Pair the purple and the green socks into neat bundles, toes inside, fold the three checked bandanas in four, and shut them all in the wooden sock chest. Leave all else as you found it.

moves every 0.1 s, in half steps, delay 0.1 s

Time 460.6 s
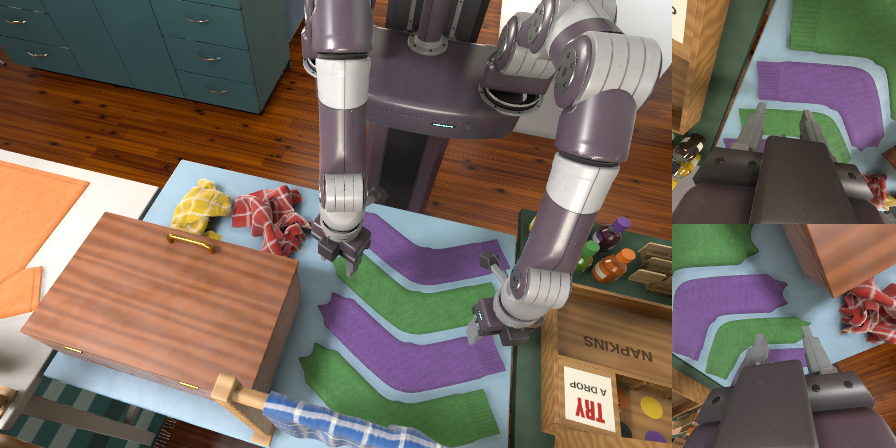C556 R508679345500600501420499560050e504564388 L576691315500600501401500488050e582576358

R509532468497518500500 L516532491499484498500
R502536475499514498500 L507534496499488498500
R496544480499508498500 L502536499
R493558482 L500536503498498501500
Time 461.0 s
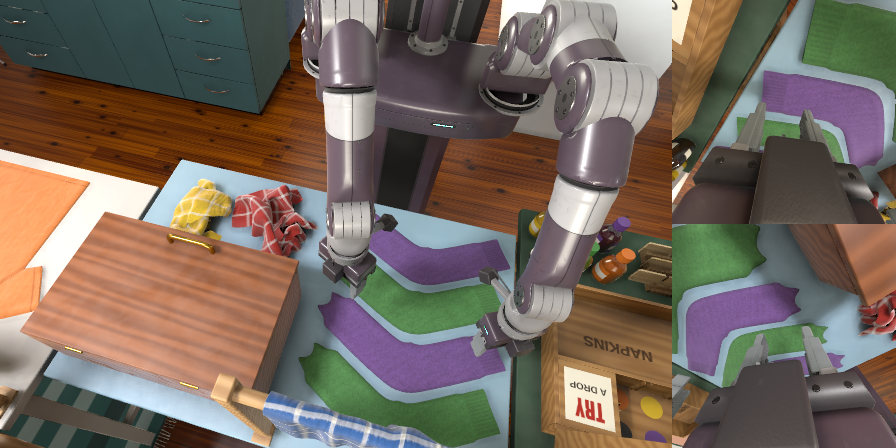C556 R510688338500600501427500569050e506575381 L579700313500600500403500478050e584584354

R494572484 L500536503
R494580487 L500536503500498500500
R495580491 L498534501
R498560494 L498524501
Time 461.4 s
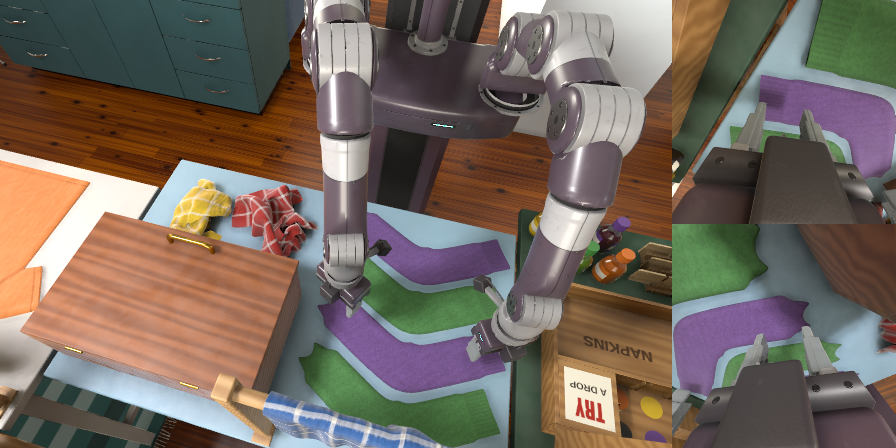C556 R509704335500600501428499569050e505590375 L580708313500600500403500477050e584591352

R499538498 L500514503
R498516501 L500504503
R500504503
hold
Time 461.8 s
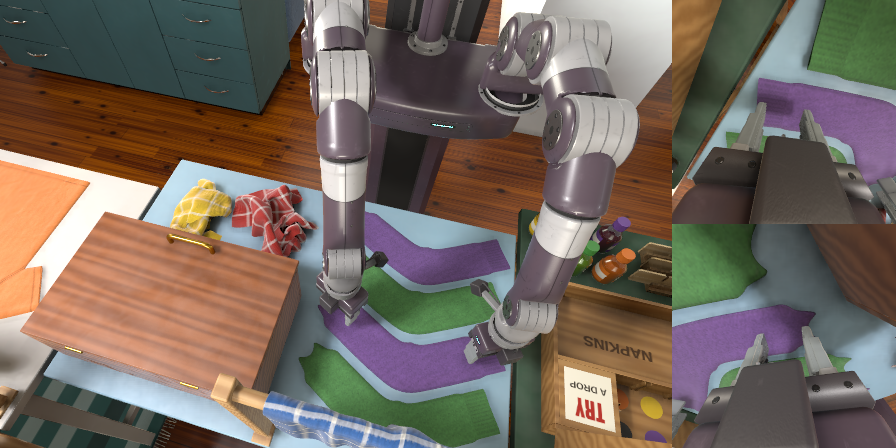C556 R509710334500600500427500569050e505594374 L580710314500600500403500477050e584593351

hold
hold
R498498501
hold
R498496504 L498496504
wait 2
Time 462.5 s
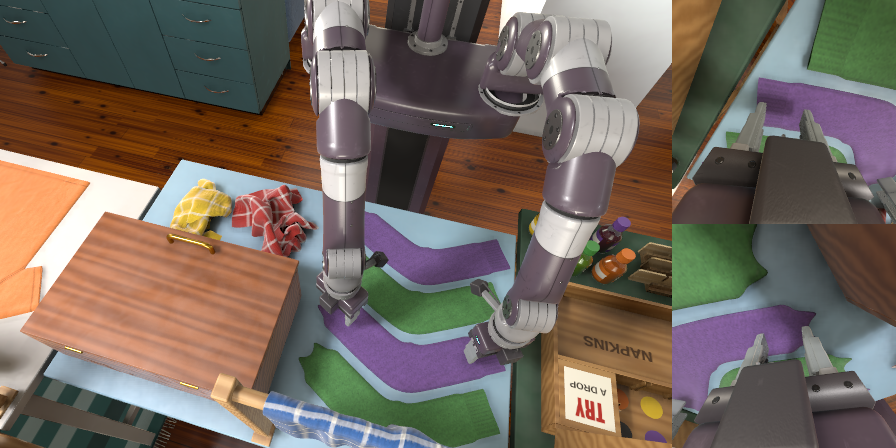C556 R508709334500600500427500569050e505594374 L579710314500600500403500477050e584593351

hold
R498504501 L500502503
R498508501 L500508503
R498512501 L500512503
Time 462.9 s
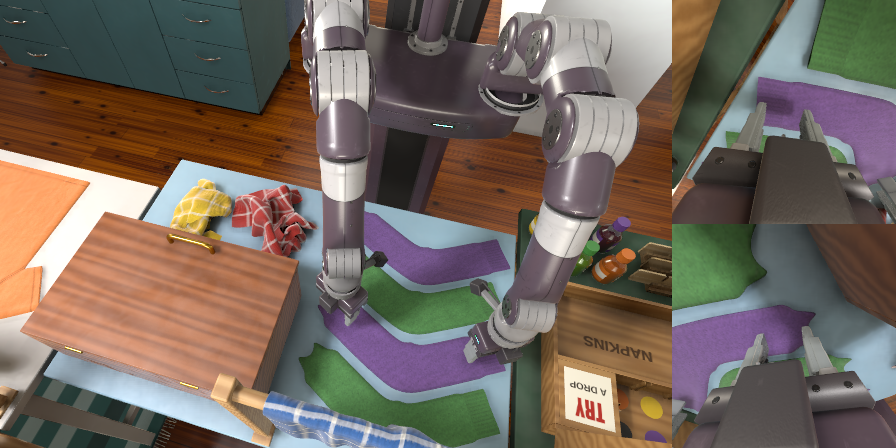C556 R508711334500600500427500569050e505595373 L579711314500600500403500477050e584593351

R500516503 L498516501
R500516503 L498514501
R500510503 L498510501
L500504503
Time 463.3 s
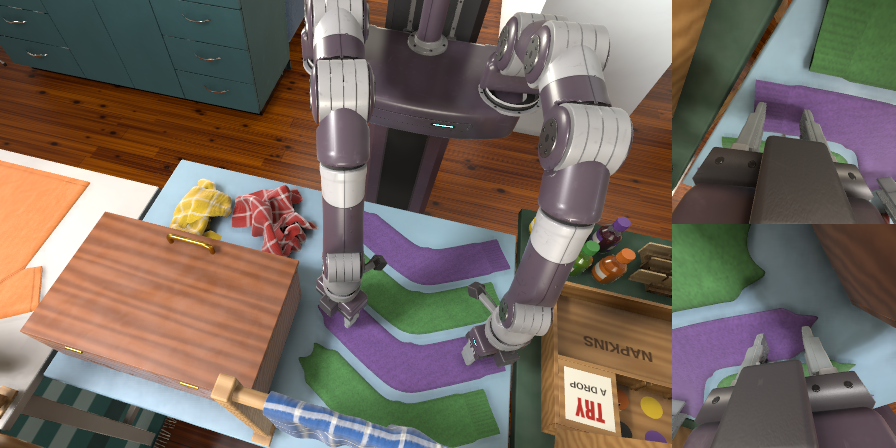C556 R508714334500600500427500569050e505598373 L579714314500600500403500477050e583596350

R500500503
hold
hold
R498500501 L498500501
R498502501
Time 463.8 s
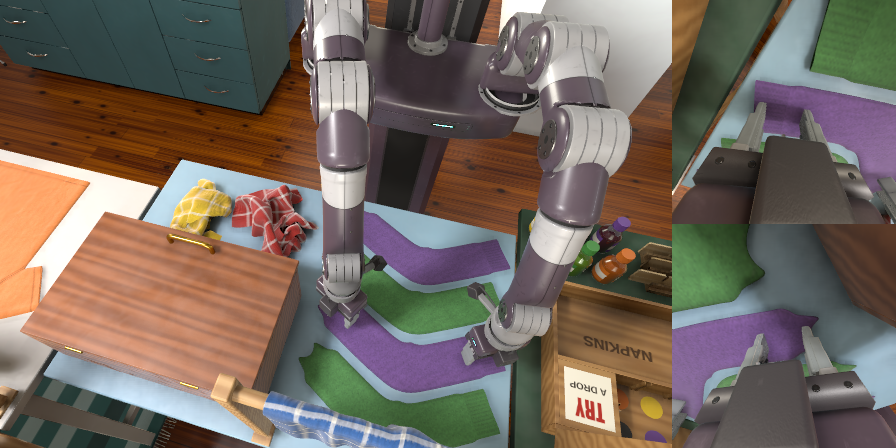C556 R508714334500600500427500569050e505598373 L579714314500600500403500477050e583597350

L500500503
hold
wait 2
R500502503 L498500501
L498502501
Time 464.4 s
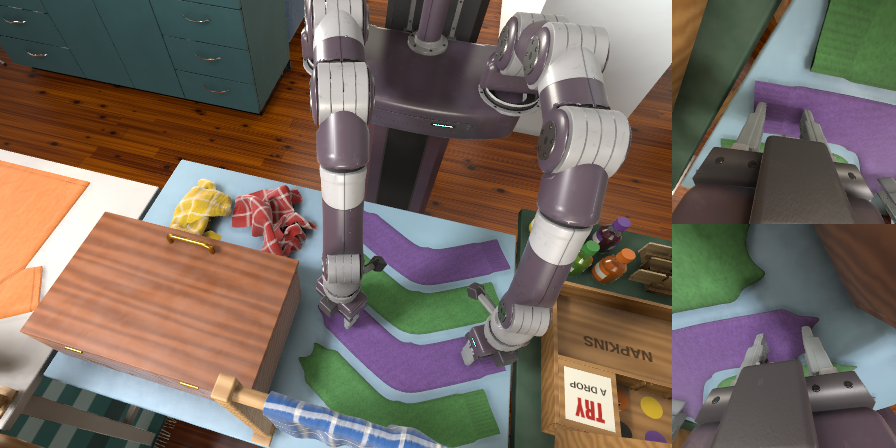C556 R508714334500600500427500569050e505598373 L579714314500600500403500477050e583597350

R500502503
L501500502
hold
hold
R500502503 L498502501
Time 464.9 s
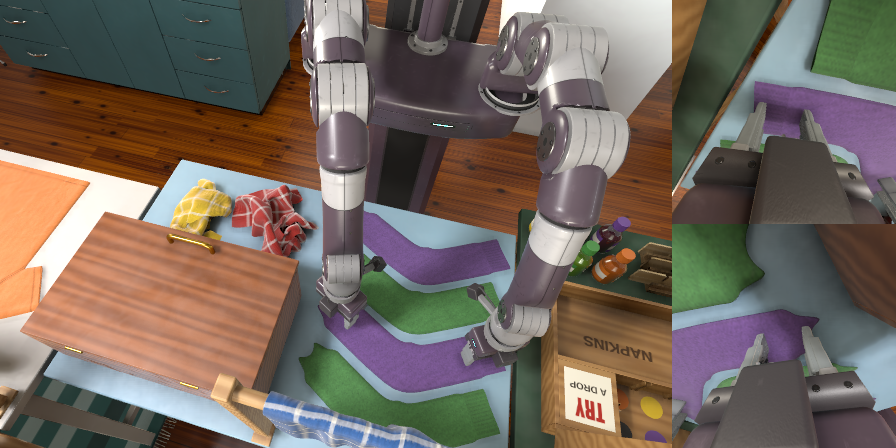C556 R508715334500600500427500569050e505599373 L579715314500600500403500477050e584597350

R500504503 L498504501
hold
R500504503
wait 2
R503504500500500500490 L496504501500500500490
R505504496500500500490 L492502499500500500490
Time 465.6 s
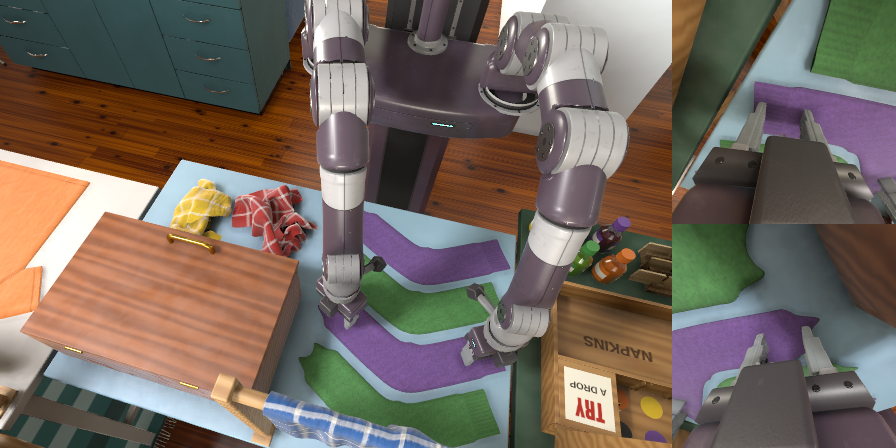C556 R508715334500600500427500569050e505599373 L579715314500600500403500477050e583598350

R508504493500500500490 L489502499500500500490
R508502493500500500490 L487502501500500500490
R506502495500500500490 L487502501500500500490
R506502495500500500490 L489502499500500500490
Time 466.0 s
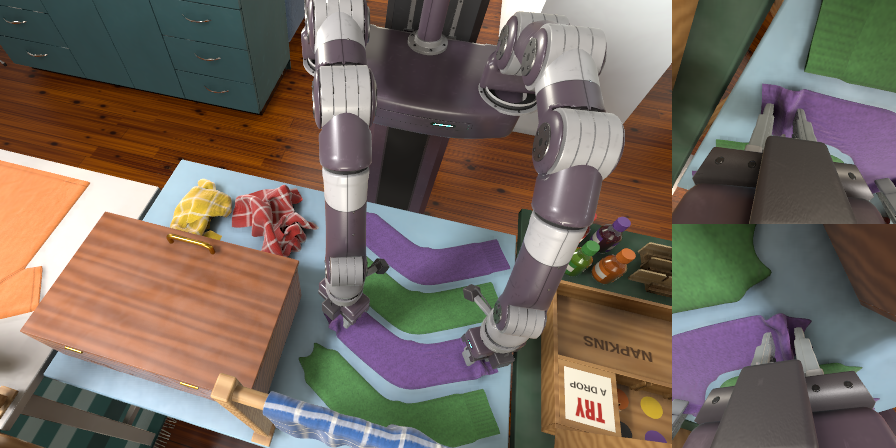C556 R510715333500600500427500569024e506600372 L577715313500600500403500477022e582598350

R506502495500500500490 L489500499500500500490
R506502495500500500490 L489500499498500501490
R508500493500500500493 L489500499498500501494
R508500493500500500495 L489500499500500500495
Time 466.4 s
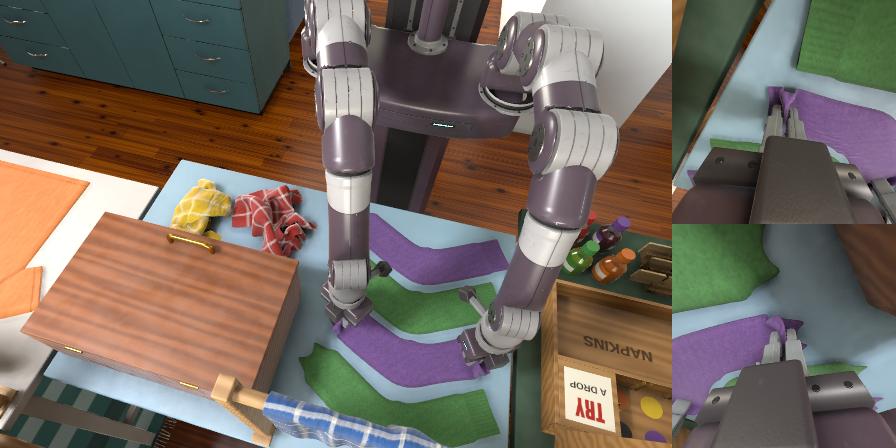C556 R511715332500600500427500569010e507601372 L575715313500600500403500477010e581599350

L492500499
hold
hold
L498500501500500500490
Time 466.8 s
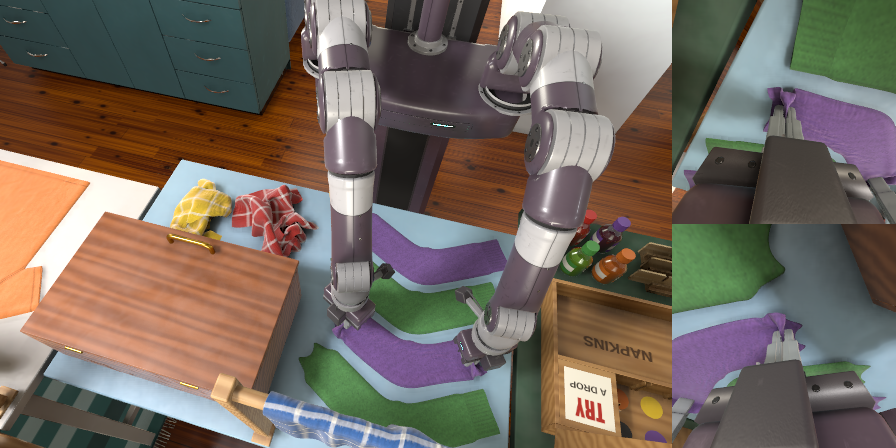C556 R512715331500600500427500569004e508601372 L574715312500600500403500477005e580599350

hold
hold
R498492501 L500490503
R498478501 L500478503
